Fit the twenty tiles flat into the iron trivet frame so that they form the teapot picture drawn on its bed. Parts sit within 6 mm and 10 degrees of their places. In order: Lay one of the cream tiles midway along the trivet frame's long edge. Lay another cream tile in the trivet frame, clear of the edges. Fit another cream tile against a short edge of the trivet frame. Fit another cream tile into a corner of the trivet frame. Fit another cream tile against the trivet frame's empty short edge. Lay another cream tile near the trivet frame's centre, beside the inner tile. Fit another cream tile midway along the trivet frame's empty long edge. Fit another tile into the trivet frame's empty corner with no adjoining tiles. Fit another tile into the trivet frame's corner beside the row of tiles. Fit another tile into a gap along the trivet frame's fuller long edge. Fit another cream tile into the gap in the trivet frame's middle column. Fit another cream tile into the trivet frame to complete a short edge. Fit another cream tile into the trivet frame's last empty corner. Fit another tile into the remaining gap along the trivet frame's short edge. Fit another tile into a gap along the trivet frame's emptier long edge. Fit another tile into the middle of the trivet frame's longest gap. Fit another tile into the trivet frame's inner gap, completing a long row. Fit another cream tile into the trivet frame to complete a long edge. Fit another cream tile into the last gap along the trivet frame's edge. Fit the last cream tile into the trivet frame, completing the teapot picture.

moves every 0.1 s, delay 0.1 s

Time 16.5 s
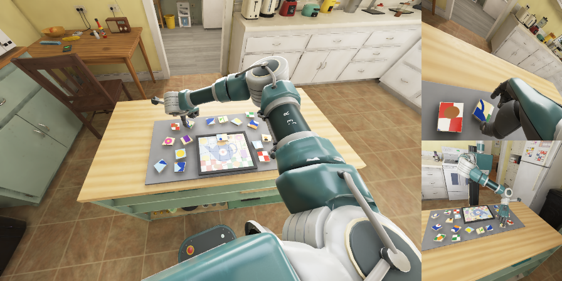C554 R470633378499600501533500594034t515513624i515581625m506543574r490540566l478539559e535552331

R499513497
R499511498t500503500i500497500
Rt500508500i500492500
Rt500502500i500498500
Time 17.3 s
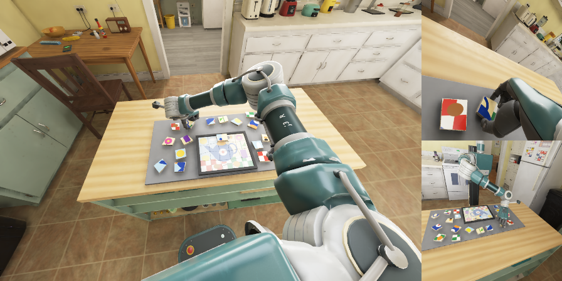C554 R470638377500600501534499594026t515518624i515575625m506544573r490540565l479540558e534555331

R500491499t500508499m500500497r500500497l501501498
R501483497500501500500t500508499m500500497l501501498
R509481491500505500500m500500497r500500497l500500498
R519483482500511500500m500500497r500501497l500500498
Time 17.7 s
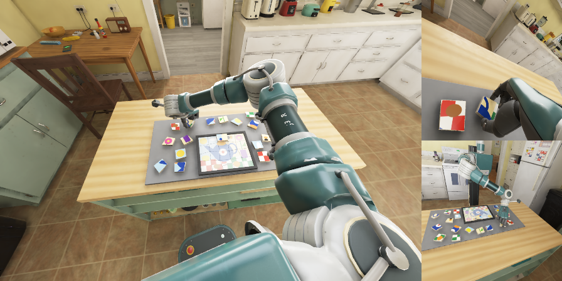C554 R470636377500600501534500594025t515519624i515575625m506544569r490540562l479540555e535553331

R531490473500516500500
R539494466500520500500m500500497r500501497l500501498e523493499
R545498461500524500500e527495497
R547499459500525499500
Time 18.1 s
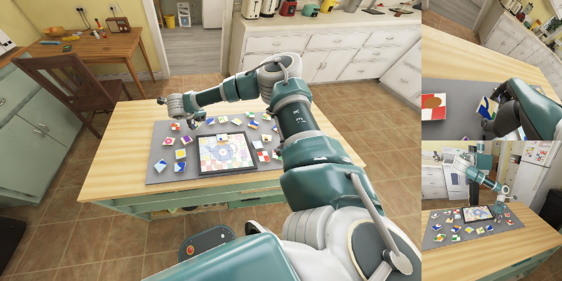C554 R481631368499600501552500585025t515519624i515575625m506544566r490541558l479541553e543550331

R549500459500526499500m500501498r500501499l500501499
R549498459499526499500
R549500458499526500500
R548501458499525499500t501508499r500502499
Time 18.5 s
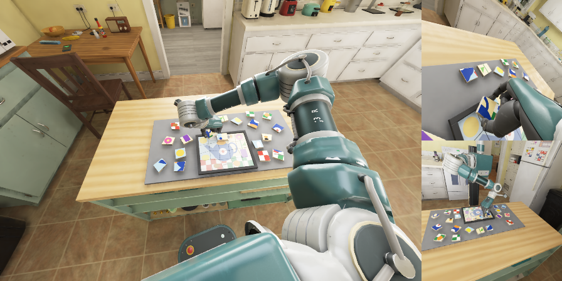C554 R501629352499600501579500562026t515519624i515575625m506544563r490542556l478542551e556548329

R546503461500524499500
R542506464500522499500
R533510471499518500500
R523511479499513500500
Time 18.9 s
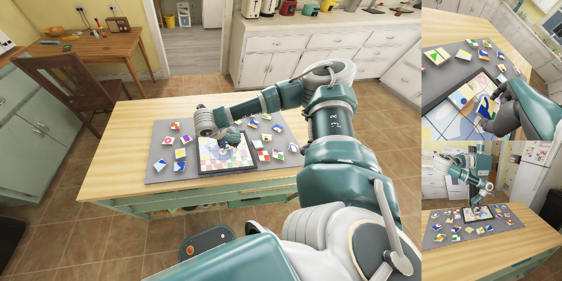C554 R517630338500600501593500536026t515519624i515575625m506545563r490543556l478542551e569551325

R512508488
R504503495500502499500
hold
hold
